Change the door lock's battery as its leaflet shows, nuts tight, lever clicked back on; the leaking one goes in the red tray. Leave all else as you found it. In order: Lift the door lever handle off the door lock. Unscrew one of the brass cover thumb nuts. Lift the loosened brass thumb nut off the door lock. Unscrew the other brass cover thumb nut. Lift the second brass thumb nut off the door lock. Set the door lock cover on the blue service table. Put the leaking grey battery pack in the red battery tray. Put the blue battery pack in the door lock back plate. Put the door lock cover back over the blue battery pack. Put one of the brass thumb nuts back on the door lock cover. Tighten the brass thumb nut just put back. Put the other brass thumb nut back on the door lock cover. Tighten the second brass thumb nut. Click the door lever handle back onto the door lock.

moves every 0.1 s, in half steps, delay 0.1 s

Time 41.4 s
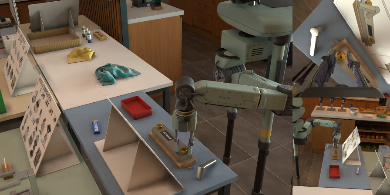C528 R521684501500600500409500541033e611637501

R500500500500600500500
R500502500500576500500
R500500500500546500500
R500500500500516500500
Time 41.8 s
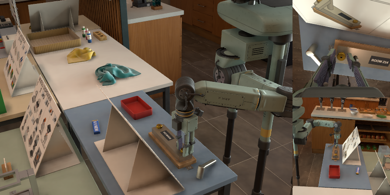C528 R522684501500600500446500584033e611639500

hold
hold
R500500500500500500483
hold
hold
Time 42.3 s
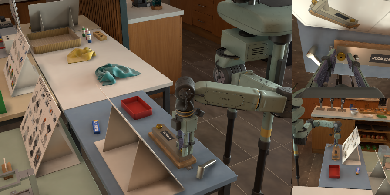C528 R522684500500600500447500585027e611640500

hold
hold
R500500500
R500500500500494500492
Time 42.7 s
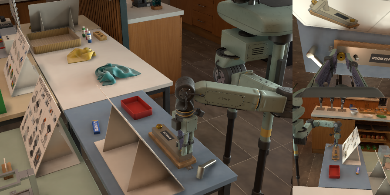C528 R522684501500600500447500585023e611640500

R500500500500464500500
R500500500500430500500
R500500500500404500500
R500500500500394500500e505464509
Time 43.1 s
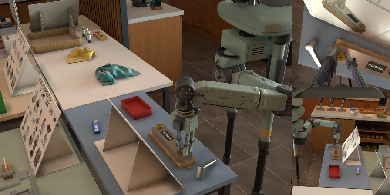C528 R522684500500600500416500554023e611637501

R500500500500386500500
R500500500500384500500
R500498500500388500500
R500498500500386500500
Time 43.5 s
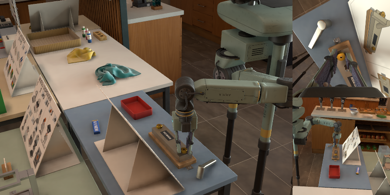C528 R522684500500600500403500475023e612629503

R500498500500384500500
R500498500500384500500
R500498502500386500500
R500498502500386500500e501474508
